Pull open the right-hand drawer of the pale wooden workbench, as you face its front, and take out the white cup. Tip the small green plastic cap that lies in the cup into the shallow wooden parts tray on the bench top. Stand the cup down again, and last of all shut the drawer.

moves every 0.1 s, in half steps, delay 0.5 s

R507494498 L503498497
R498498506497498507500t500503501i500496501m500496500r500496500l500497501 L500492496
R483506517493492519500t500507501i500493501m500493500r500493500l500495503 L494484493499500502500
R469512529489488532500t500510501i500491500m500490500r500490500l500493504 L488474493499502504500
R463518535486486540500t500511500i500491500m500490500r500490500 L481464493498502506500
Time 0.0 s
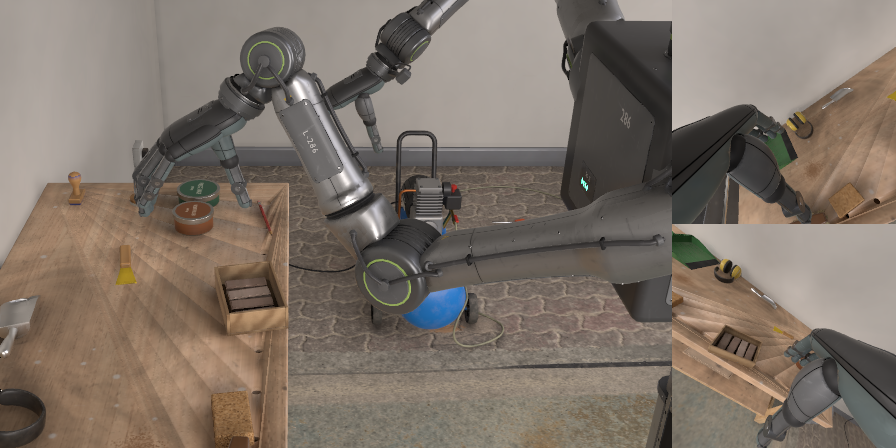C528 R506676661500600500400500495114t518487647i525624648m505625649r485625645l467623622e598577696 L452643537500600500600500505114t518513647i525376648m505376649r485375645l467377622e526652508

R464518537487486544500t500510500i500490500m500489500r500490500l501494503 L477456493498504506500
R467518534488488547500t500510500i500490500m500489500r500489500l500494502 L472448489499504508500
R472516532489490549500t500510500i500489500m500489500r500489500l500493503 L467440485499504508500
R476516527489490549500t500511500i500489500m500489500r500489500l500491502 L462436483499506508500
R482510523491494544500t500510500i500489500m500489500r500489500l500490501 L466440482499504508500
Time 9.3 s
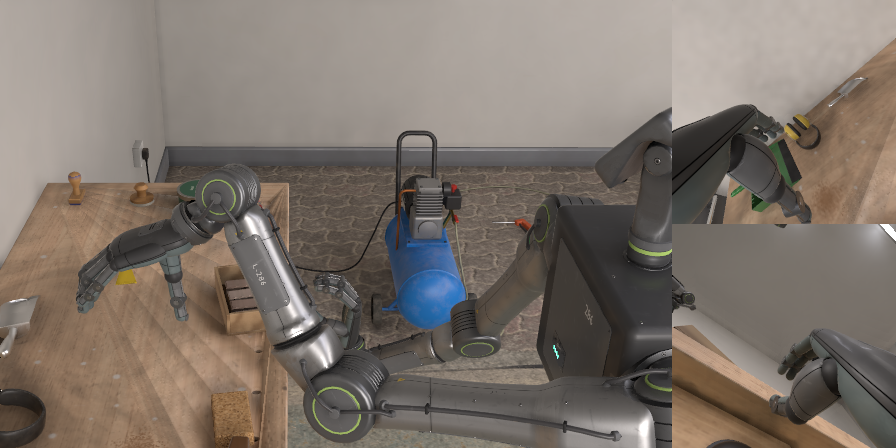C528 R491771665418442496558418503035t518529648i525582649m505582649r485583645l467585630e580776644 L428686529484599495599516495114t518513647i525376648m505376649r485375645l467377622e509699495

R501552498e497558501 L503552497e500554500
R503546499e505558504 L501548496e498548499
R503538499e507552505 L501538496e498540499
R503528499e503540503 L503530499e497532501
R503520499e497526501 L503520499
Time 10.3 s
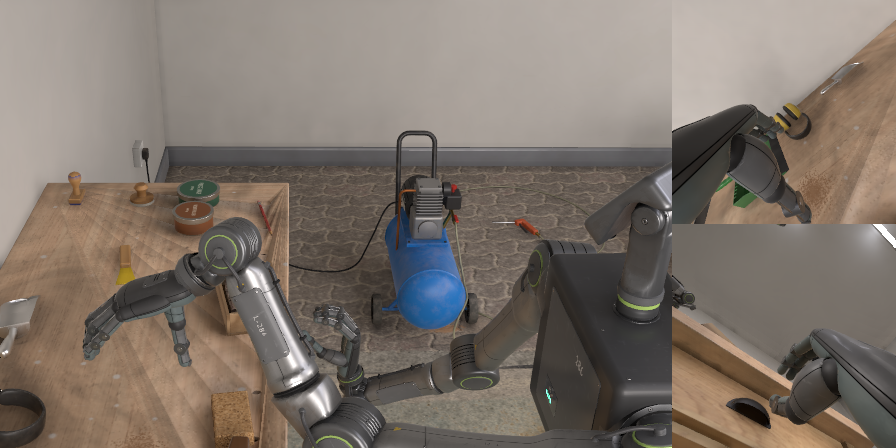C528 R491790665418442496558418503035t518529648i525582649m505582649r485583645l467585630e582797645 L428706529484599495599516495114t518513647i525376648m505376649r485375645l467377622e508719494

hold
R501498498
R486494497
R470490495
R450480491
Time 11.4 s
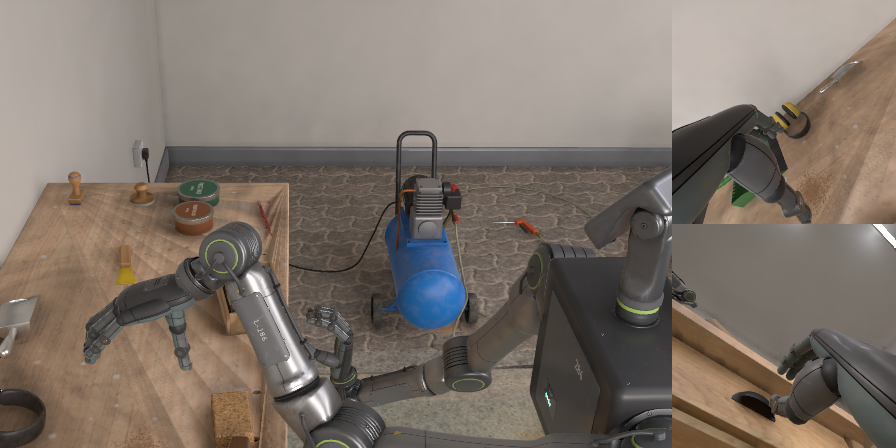C528 R485789664418442496558418503035t518529648i525582649m505582649r485583645l467585630e575796644 L428707529484599495599516495114t518513647i525376648m505376649r485375645l467377622e508720494

R475462497r500495500l500495500
R489462496t500504500i500496500m500495500r500495500l500495500
R495464496t500503500i500496500m500495500r500495500l500495500
R499474497t500502500i500496500m500495500r500495500l501495500
Rt500502500i500496500m500495500r500495500l501494500
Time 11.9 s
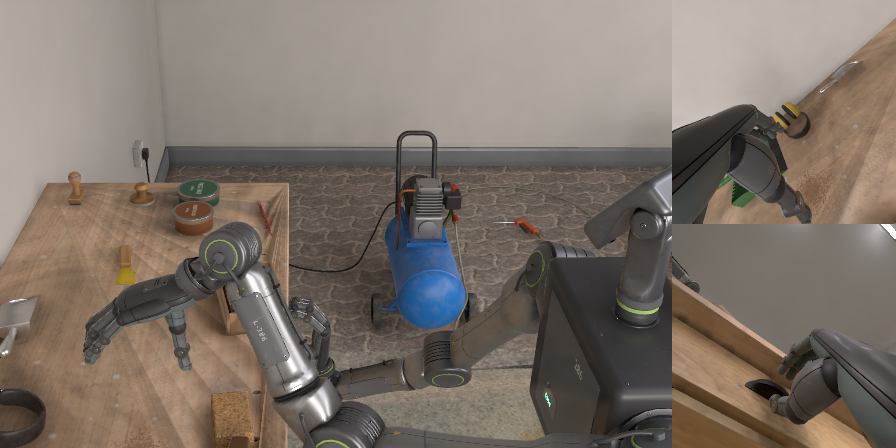C528 R472783663418443496557418502032t518530648i525580649m505580649r485580645l467583630e565793643 L428707529484599495599516495114t518513647i525376648m505376649r485375645l467377622e508720494

Rt499497501i500496500m500495500r500495500l500495500
Ri500496500m500499500r500495500l500495500
R501496498i500496500m500501499r500495500l500495500
Ri500495500r500495500l500495500
Rt500501500i500499500m500499500r500499500l500498500
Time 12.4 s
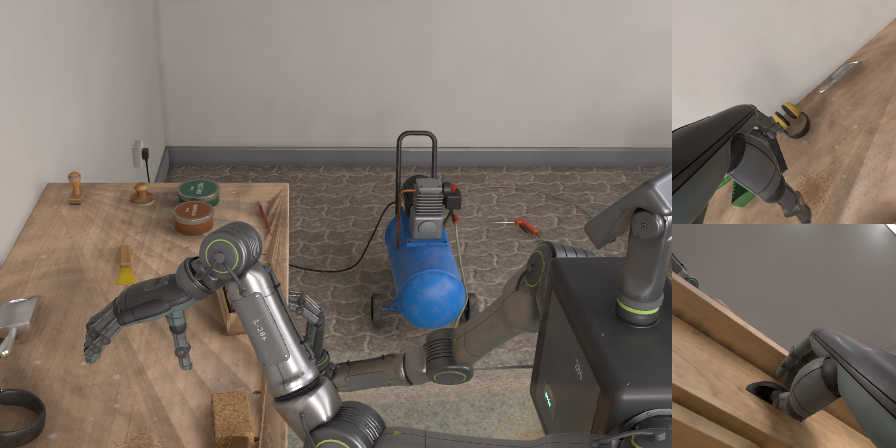C528 R471777663418443496557418502019t518536647i525574649m505572649r485572645l467575630e568793645 L428707529484599495599516495114t518513647i525376648m505376649r485375645l467377622e508720494

Rt501513497i500495498m500496499r500497499
R503496499t502524492i499489495m500492498r501495498
R512496498t503532488i499484493m500491496
R524496499t502530489r501494498
R537496499t503530489m501492497l500499500
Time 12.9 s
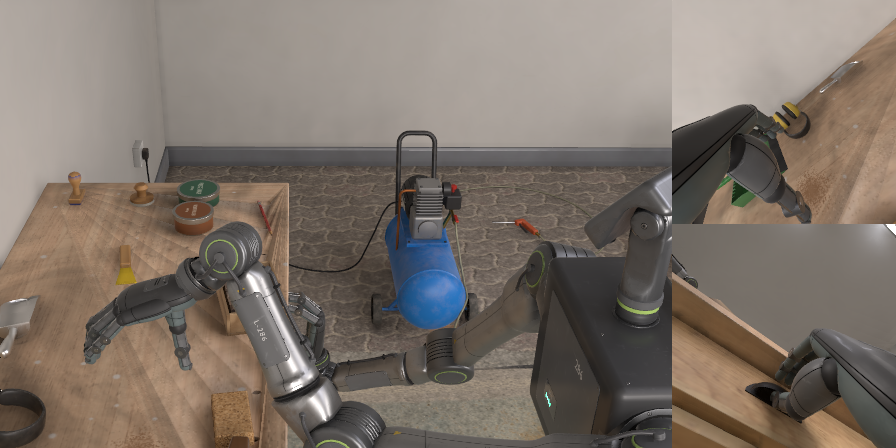C528 R471777663418443496557418502018t518535648i525570650m505572649r485567646l467567630e568793645 L428707529484599495599516495114t518513647i525376648m505376649r485375645l467377622e508720494

R556496501t503531488i499486495
R570496502m501494498
R585496501i500489496r500497499 L505496498
R599498505 L505496498
R608498504
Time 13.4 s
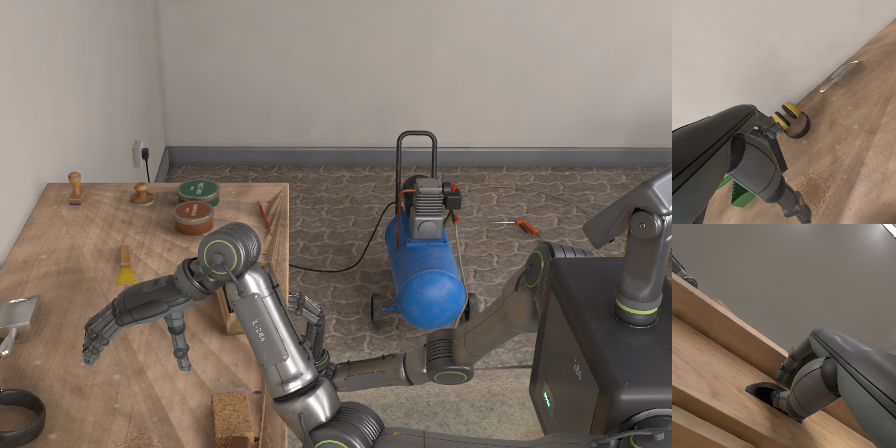C528 R472777663419442496558418502014t518536648i525567648m505568648r485566645l467567630e569793646 L428707529484599495599516495114t518513647i525376648m505376649r485375645l467377622e508720494

R618498506
R625498504
R631498506
R633500505499498497500
R633500505
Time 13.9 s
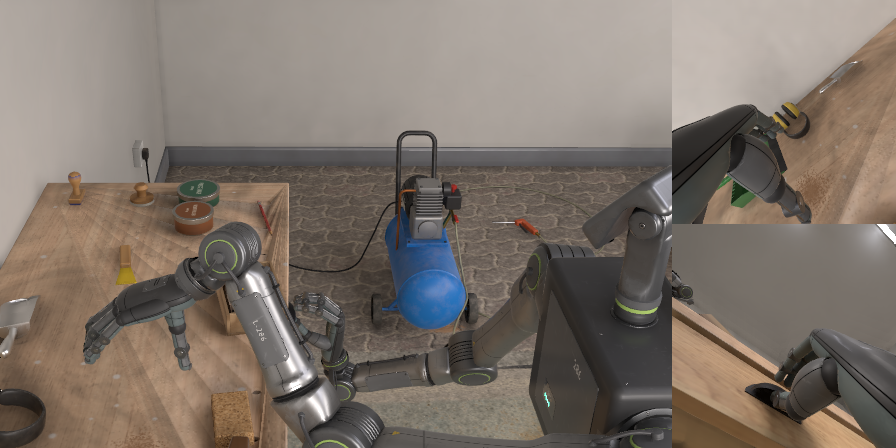C528 R486777664419442496558419502014t518535648i525567648m505567648r485565645l467567630e586796649 L428707529484599495599516494114t518513647i525376648m505376649r485375645l467377622e508720494

R631500505
R631500505
R629500506
R627500505
R618500506
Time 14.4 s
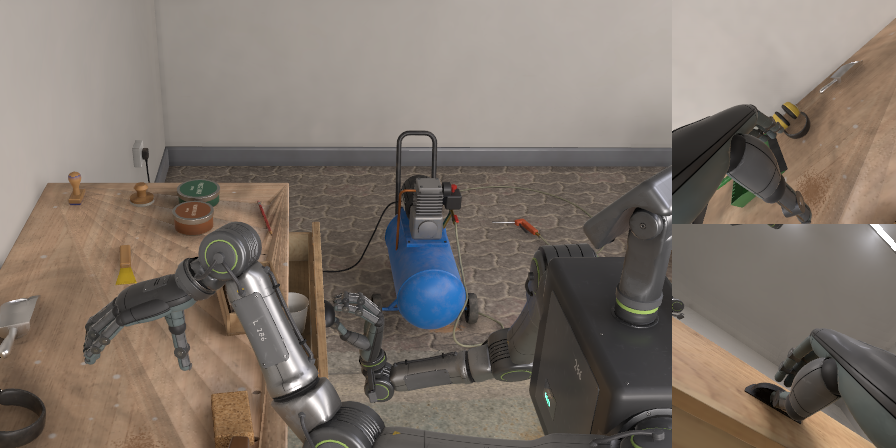C528 R509777665419442496558419502014t518535648i525567648m505568648r485565645l467567630e610796654 L428707529484599495599516494114t518513647i525376648m505376649r485375645l467377622e508720494

R608500504
R595500503
R581500502
R568500501
R556500501
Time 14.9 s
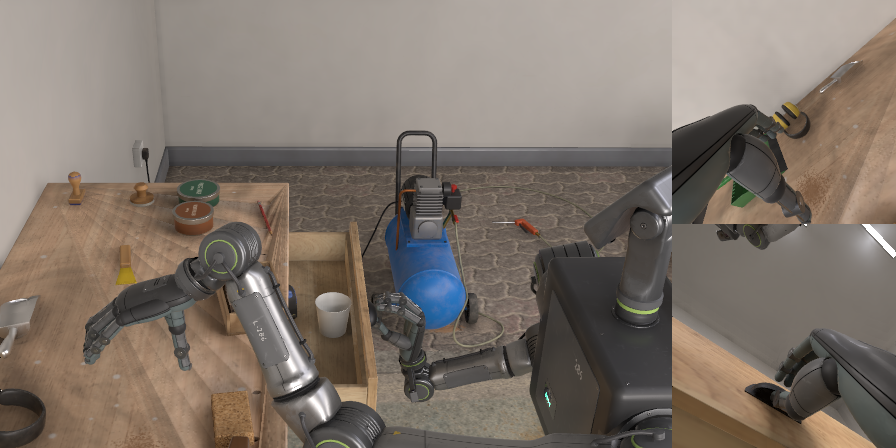C528 R532777666419442496558419502014t518535648i525567648m505568648r485565645l467567630e630792656 L428707529484599495599516495114t518513647i525376648m505376649r485375645l467377622e508720494

R543502500
hold
hold
R513500499t504533487r501496498
hold
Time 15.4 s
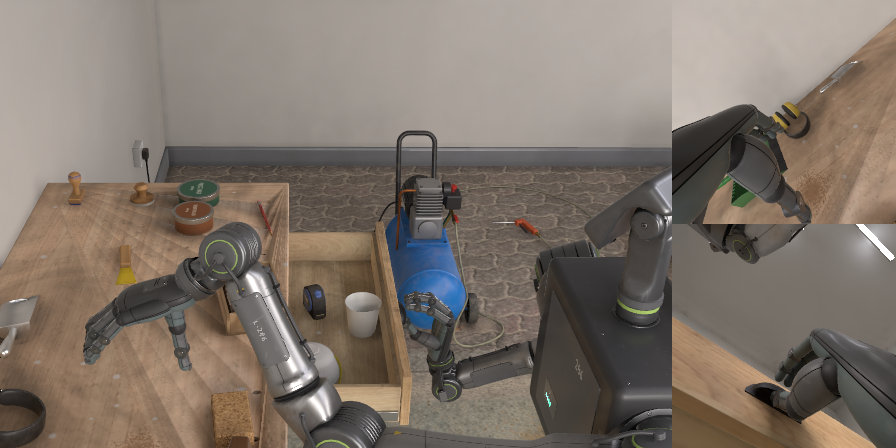C528 R546777667419441496559419502014t518535648i525567648m505568648r485565645l467567630e642788657 L428707529484599495599516495114t518513647i525376648m505376649r485375645l467377622e508720494

hold
R510502497t501517495i499494498m500497499r500498499
R507506498t499500500i500499500m500499500r499500500
R510510497t500499500i500501500m500501500r500501500l500501500
R512514498
R512518498t500500499i500501500m500501500r500502500l500502500
R511520500i500502500m500502500r500502500l500502500
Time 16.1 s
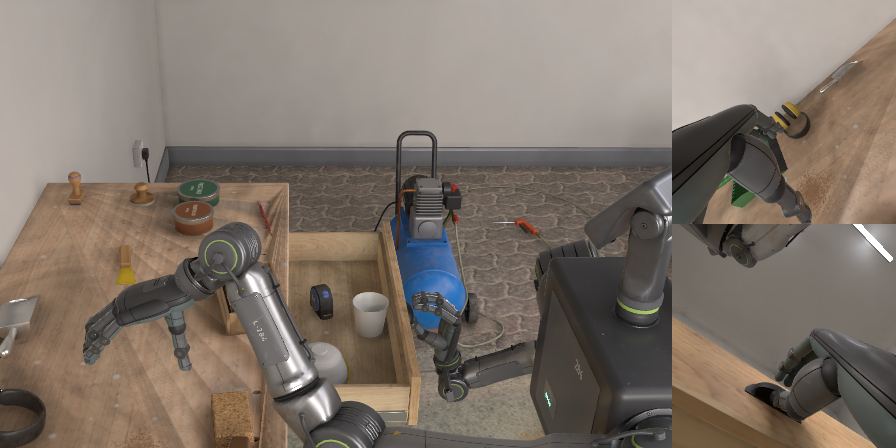C528 R549777667419441496559419502014t519536648i525567648m505568649r486565645l467567630e643787657 L428707529484599495599516495114t518513647i525376648m505376649r485375645l467377622e508720494

R515524500t500496500i500506500m500505500r500505500l500506500 L503498499
R522526500t500494500i500510500m500511500r500511500l501509500 L503498499
R534522501i500511501m500511500r500510500l500512500
R543512504t500498500i500508501r500511500l501510500
R544502515505492493500r500507500l500508500
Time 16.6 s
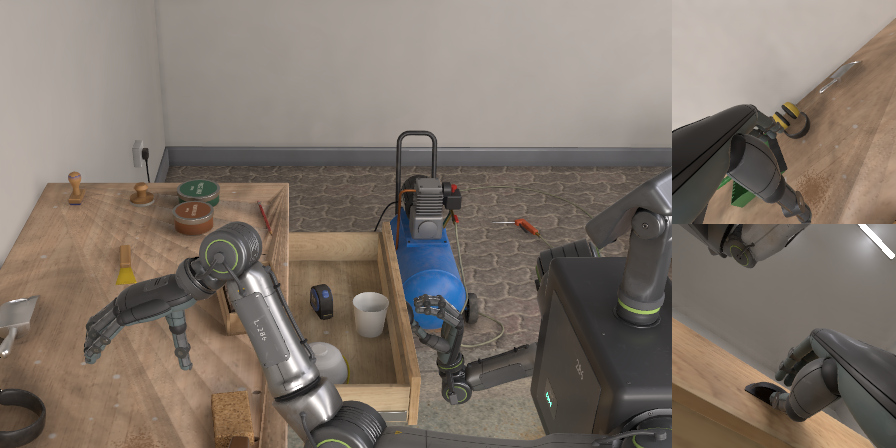C528 R551781667418443496557418503018t518533648i525569648m505570649r485567645l467568630e644788655 L428707529484599495599516494114t518513647i525376648m505376649r485375645l467377622e508720494

R538490530510482487500i500502500m500502500l500505500
R530482544515472478500t500497500i500505500m499505500r500505500l500506500
R524476554517468474500t500493500i500508500m499508500r500508500l500508500
R518472559516466470500t500490500i500510500m500510500r500510500l500510500
R511468558517464468500t500489500i500511500m500510500r500511500l500511500
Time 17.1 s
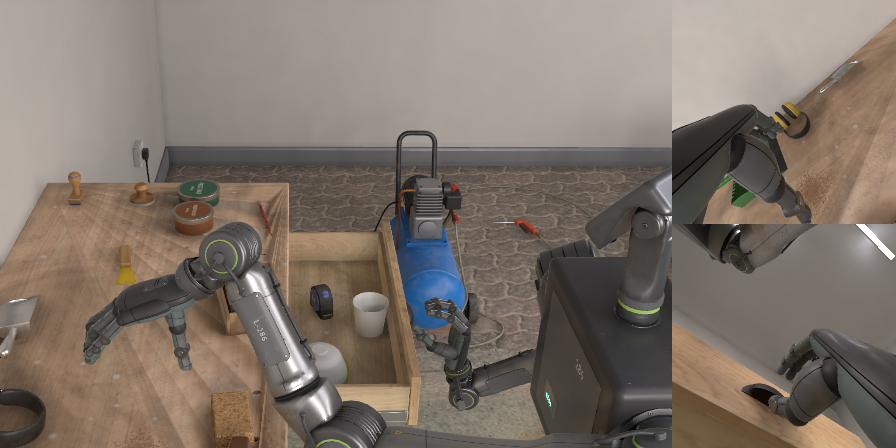C528 R556785668418443495557418503036t518528648i525581649m505582649r485582645l468583630e647788654 L428707529484599495599516495114t518513647i525376648m505376649r485375645l467377622e508720494

R504464555517464468500t500489500i500511500m500511500r500511500l500511500 L501498496
R498460555517462468500t500489500i499511500m500511500r500511500l501507500
R492456553517464468500t500489500i499511500m500511500r500511500l500509498
R488454551517464468500t500489500i500510500m500510500r500510500l500509497
R484450545517464468500
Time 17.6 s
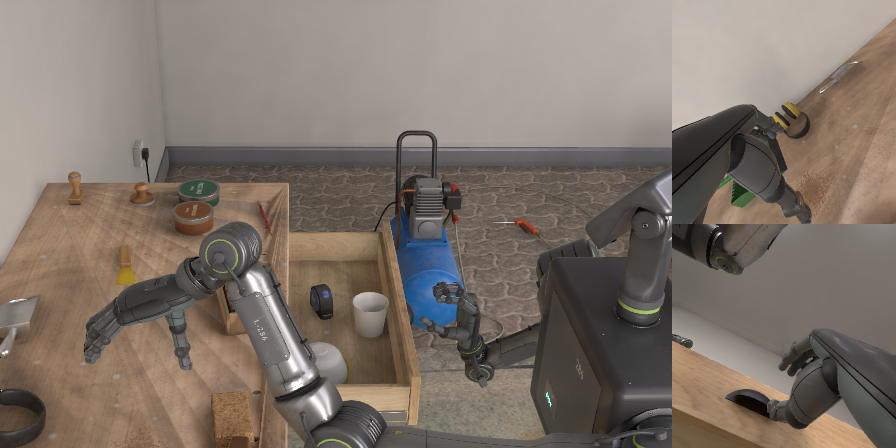C528 R561781677413460472540409504057t518518648i525593649m505593649r485594645l467596630e651773668 L428707529484599495599516494114t518513647i525376648m505376649r485375645l467377622e508720494

R481446544517464468500l500504499
R476442540517464468500i500501500
R473440537517464468500
R472436534517464468500
R470434531517464468500
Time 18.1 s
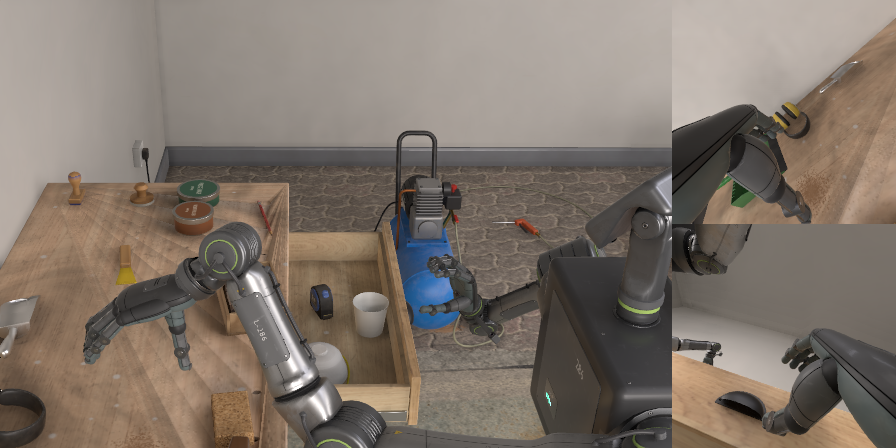C528 R559775686417485446518402500090t518502648i525609649m505609649r485610645l467611628e647756682 L428707529484599495599516494114t518513647i525376648m505376649r485375645l467377622e508720494

R469430529518464466500
R469428524518466466500
R468426522518466466500
R466426516518468466500
R463428511520468465500
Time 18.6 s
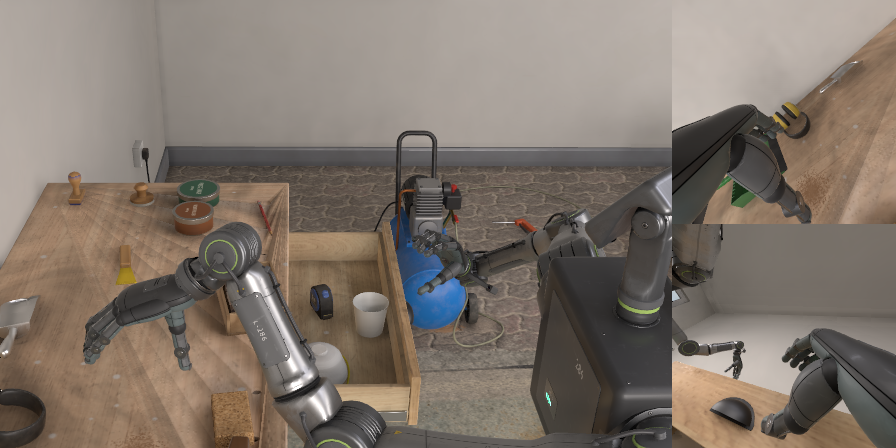C528 R555765693433509426497401490092t518500648i525610649m505610649r485611645l467613628e637738693 L428707529484599495599516495114t518513647i525376648m505376649r485375645l467377622e508720494

R460432504522468466500
R457436496522468466500
R451442487524470466500
R446452479527472465500
R440462472530474467500
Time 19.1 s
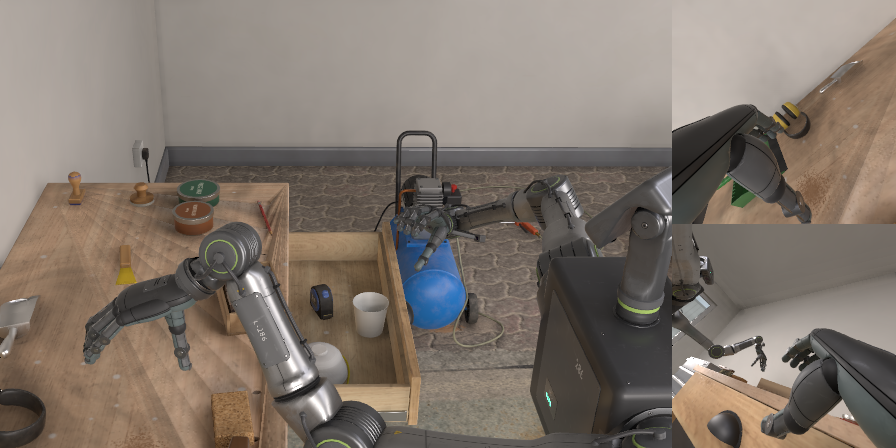C528 R549752697457533416477406475092t518501648i525610649m505610649r485611645l467613628e625721699 L428707529484599495599516495114t518513647i525376648m505376649r485375645l467377622e508720494

R436474462532476468500
R431484456535478471500
R432496449537480472500
R431506445538480474500
R435520440539482472500
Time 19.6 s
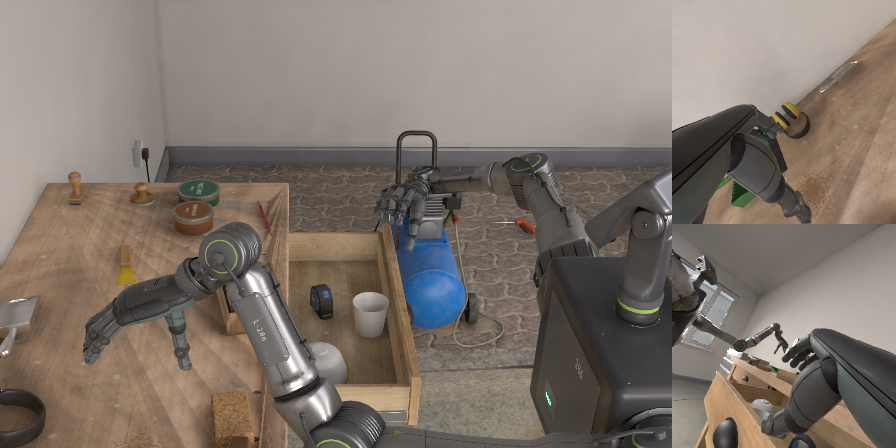C528 R540743695486554417463419454092t518501648i525610649m505610649r485611645l467613628e612711701 L428707529484599495599516495114t518513647i525376648m505376649r485375645l467377622e508720494

R439530437538482474500
R445540433541484473500
R449546433540484475500
R456548437537486476500
R463546442533488481500
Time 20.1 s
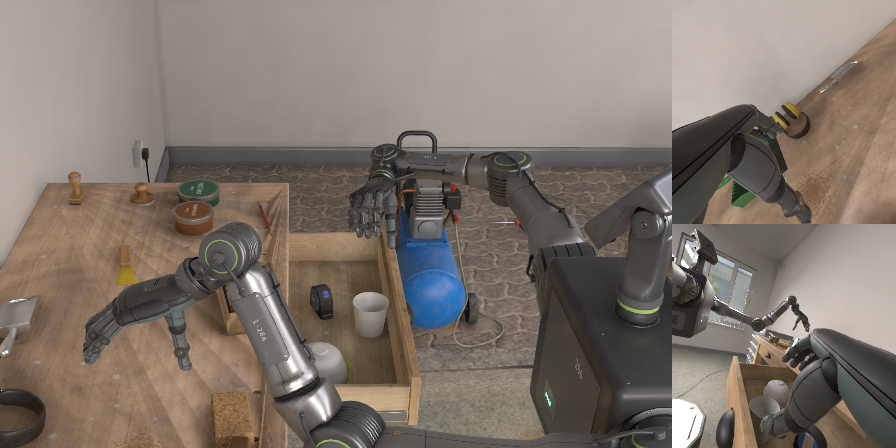C528 R527744687511573433458442430092t518501648i525610649m505610649r485611645l467613628e600712701 L428707529484599495599516495114t518513647i525376648m505376649r485375645l467377622e508720494

R469538453527492485500
R478528463521494489500
R486518475
R493508484508498497500
hold
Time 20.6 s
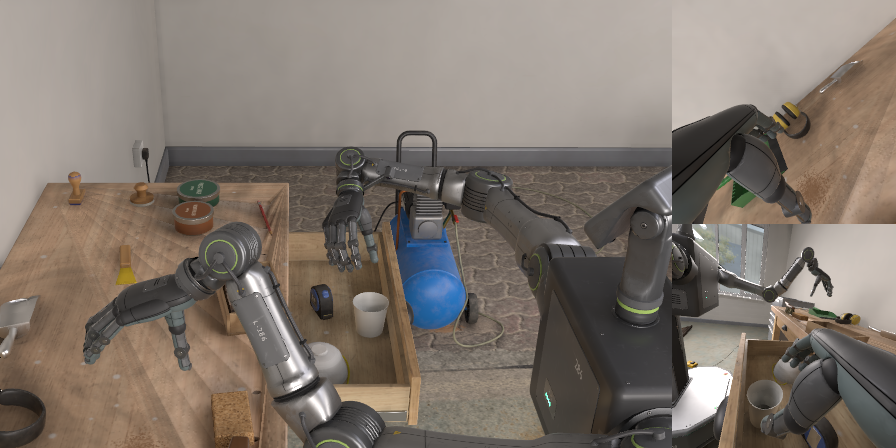C528 R518754676533584456458471414092t518501648i525610649m505610649r485611645l467613628e587723698 L428707529484599495599516495114t518513647i525376648m505376649r485375645l467377622e508720494

hold
hold
hold
R512514492
R523534485
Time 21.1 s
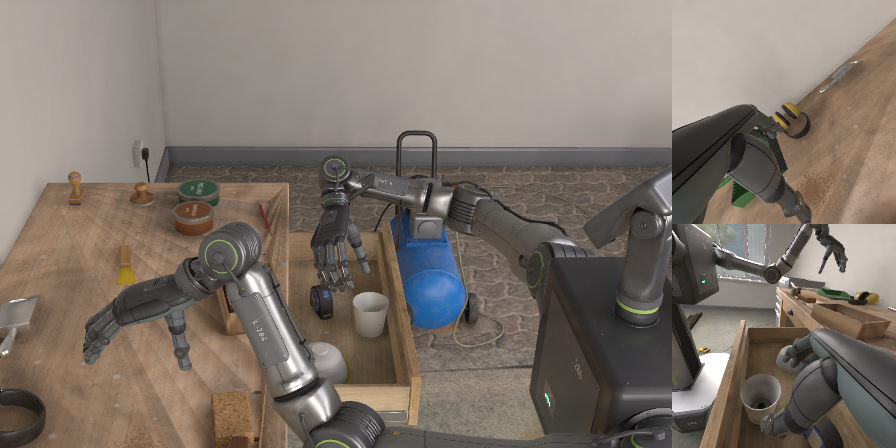C528 R515758671539585465460482410092t518501648i525610649m505610649r485611645l467613628e581729696 L428707529484599495599516495114t518513647i525376648m505376649r485375645l467377622e508720494

R533556476
R539568472t500503500i500499500m500498500r500498500l500499501
R537568472t500505500i500495500m500495500r500495500l500496502
R534564473499500502500t500507500i500494500m500494500r500494500l500495502
R528550477t500508500i500492500m500492500r500492500l500492502
R522538483t500510500i500491500m500491500r500491500l500491501
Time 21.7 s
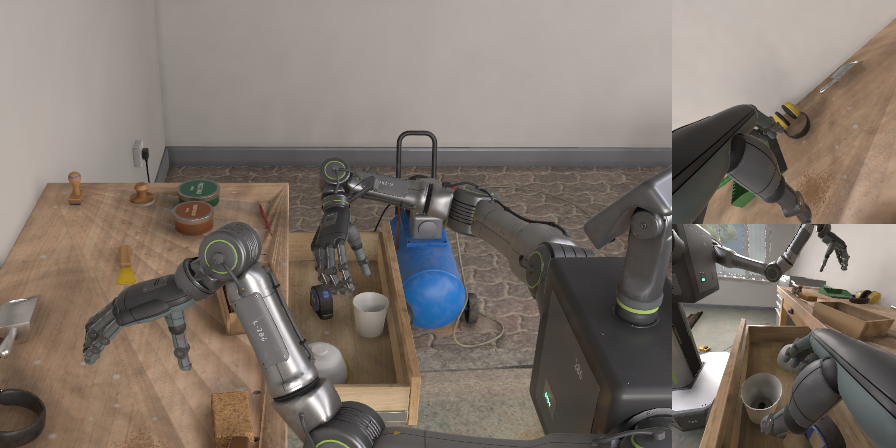C528 R516761670539586466460482410092t518501648i525610649m505610649r485611645l467613628e584730696 L428707529484599495599516495114t518513647i525376648m505376649r485375645l467377622e508720494

R513522488t500511500i500489500m500489500r500490500l500490500
Rt500502500i500499500m500501500r500496500l500497499
Rt500506500i500498500m500502500r500499500
Rt500513500i500495500m500501500l500502500
Rt500515500i499492500m500498500
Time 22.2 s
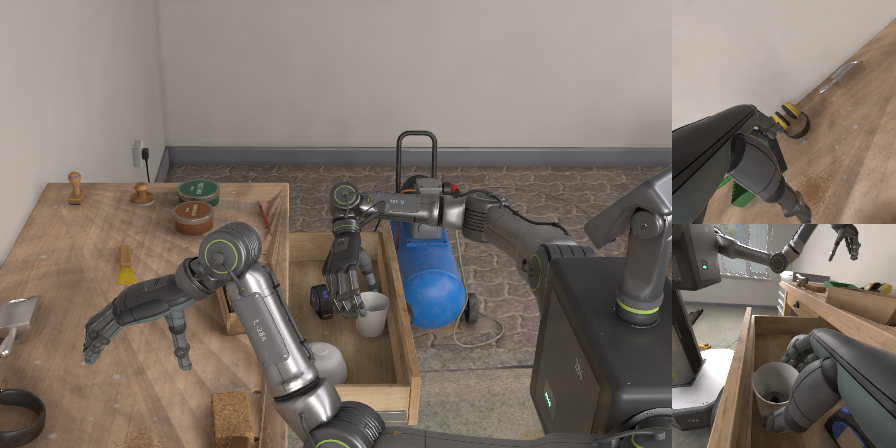C528 R522774665539586466460482410076t518509648i525603649m505602649r485603645l467604630e591734697 L428707529484599495599516495114t518513647i525376648m505376649r485375645l467377622e508720494

Rt500516498i499489499m500495499r500499500l500499500
Ri499487499m500494499r500496500l500496500
Rt501515498i500487499l500496500
Rr500497500
R503494499
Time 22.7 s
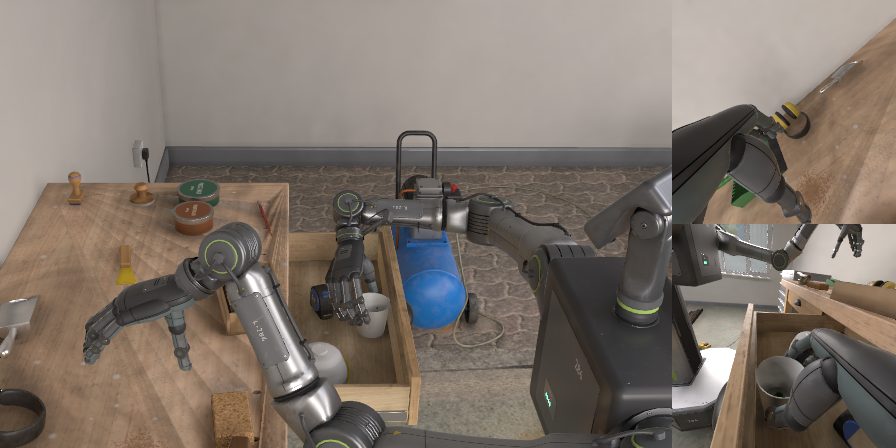C528 R523776664538586465460482410067t518514648i525601649m505598649r485597645l467599630e592735696 L428707529484599495599516495114t518513647i525376648m505376649r485375645l467377622e508720494

R501476498503498499500
R497452497
R494420493505496498500
R490398492507496498500
R483378489507498498500
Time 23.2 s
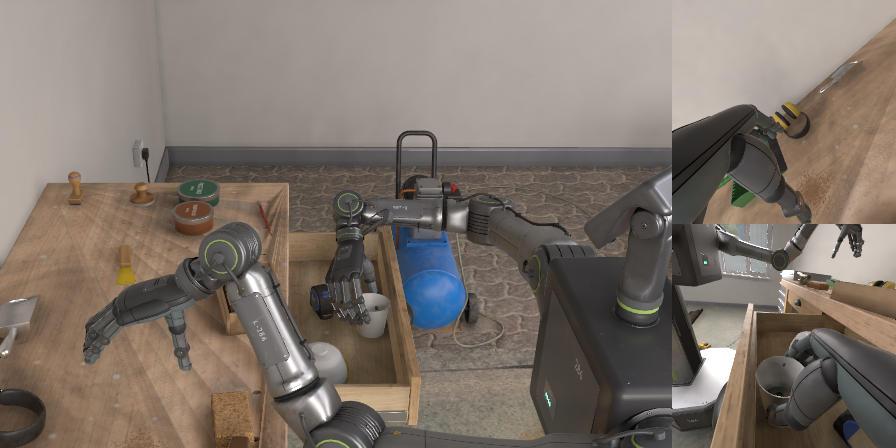C528 R523776664538586465460482410064t518516648i525599649m504596649r485593645l467595630e592735696 L428707529484599495599516495114t518513647i525376648m505376649r485375645l467377622e508720494

R476366484504502500500
R466360478502506501500
R458362470501508503500
R446368463502508505500
R435378457503510510500
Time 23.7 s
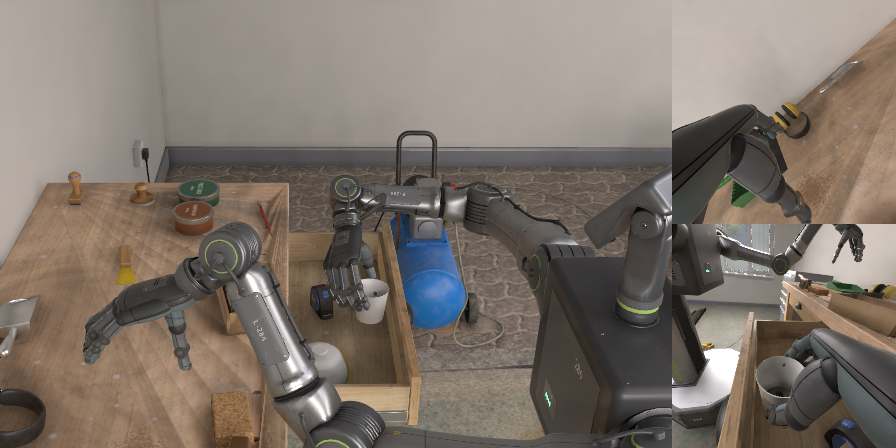C528 R522762663540586469462485409064t518515648i525599649m504596649r485593645l467595630e589726698 L428707529484599495599516495114t518513647i525376648m505376649r485375645l467377622e508720494

R422388452504510517500
R410398450505512521500
R398414449508510529500
R389430450509512536500
R385446453512510541500
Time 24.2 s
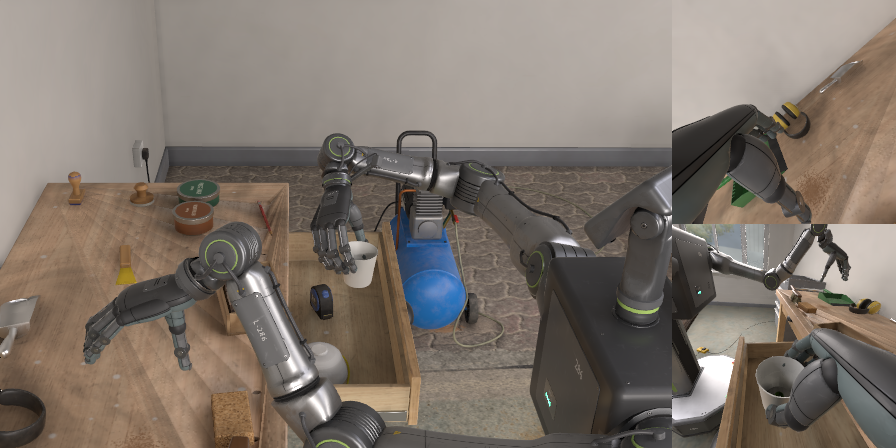C528 R512736658537588470458487410064t518515648i525599649m504596649r485593645l467595630e580715698 L428707529484599495599516495114t518513647i525376648m505376649r485375645l467377622e508720494

R387456455514512546500
R392466457515510549500
R396474459517510550500
R400482460519510550500
R403490464520510549500
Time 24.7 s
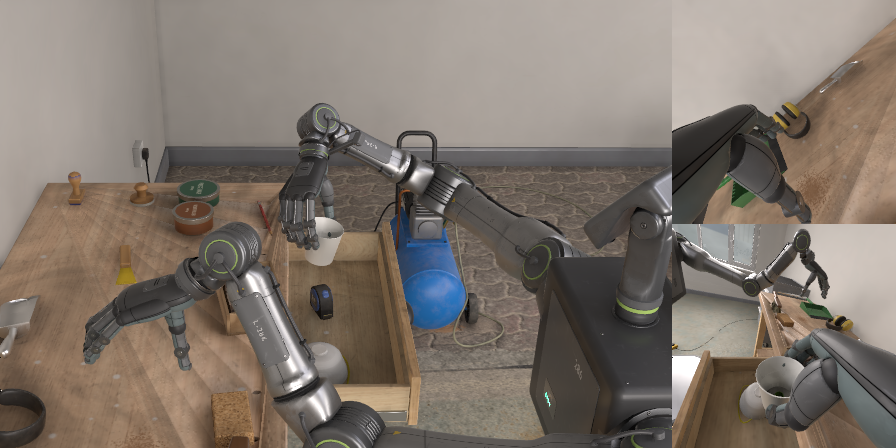C528 R491720649517595473454483413064t518515648i525599649m504596649r485593645l467595630e562716691 L428707529484599495599516495114t518513647i525376648m505376649r485375645l467377622e508720494

R405496463520510549500
R409500464520508549500
R418504468518508546500
R427506471518506542500
R442506477515506534500t503516498m500497500
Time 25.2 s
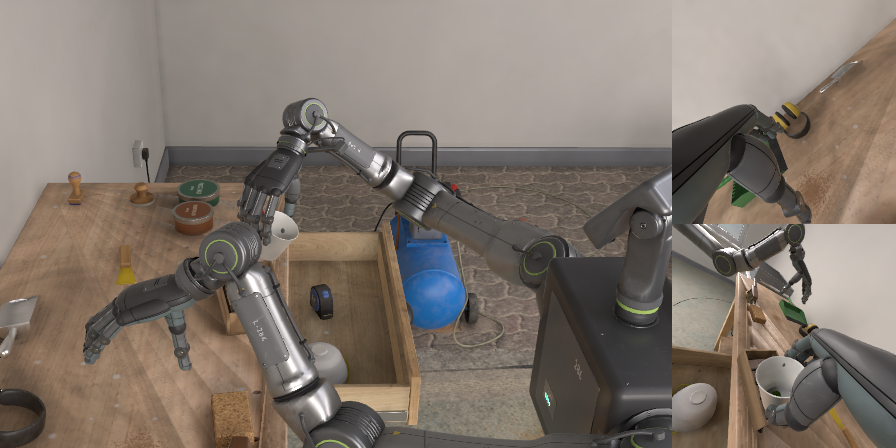C528 R468715642485598484454479414064t518515648i525599649m504596649r485593645l467595630e550719685 L428707529484599495599516495114t518513647i525376648m505376649r485375645l467377622e508720494

R454506480513504527500
R473504487
hold
R497498497502500505500
hold
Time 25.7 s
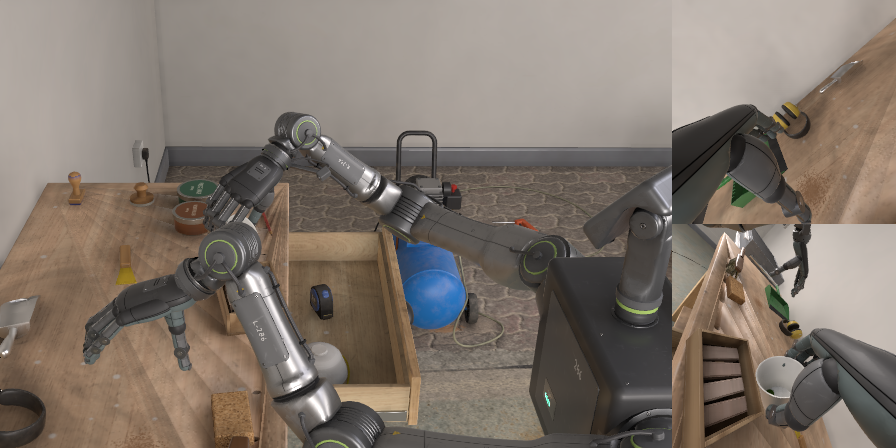C528 R450715637457590497456477413064t518515648i525599649m504596649r485593645l467595630e543725679 L428707529484599495599516495114t518513647i525376648m505376649r485375645l467377622e508720494

Rt500515499
hold
hold
R505500498503500508500
R510504497508502518500
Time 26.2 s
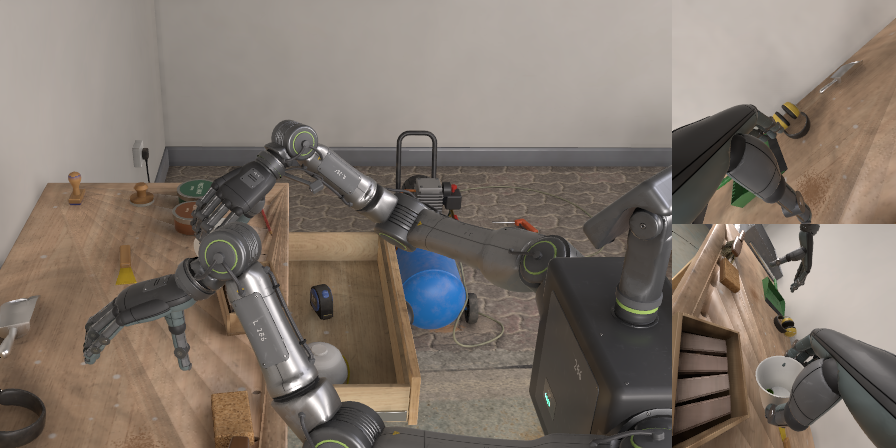C528 R446716636451587501457477413064t519516648i525599649m504596649r485593645l467595630e542727678 L428707529484599495599516495114t518513647i525376648m505376649r485375645l467377622e508720494

R512508496511502526500
R515510495514502531500
R516512493516502534500
R516516491518502535500
R518518492519502538500
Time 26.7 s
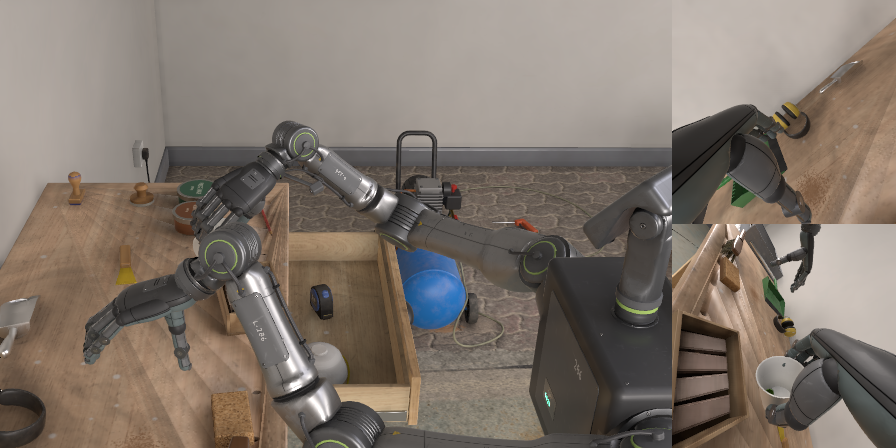C528 R446716636448585502458476412064t518516648i525599649m504596649r485593645l467595630e543728679 L428707529484599495599516495114t518513647i525376648m505376649r485375645l467377622e508720494

R521522491521502540500
R521526489522502543500
R521530489522502543500
R521530489522502541500
R521528489521502540500
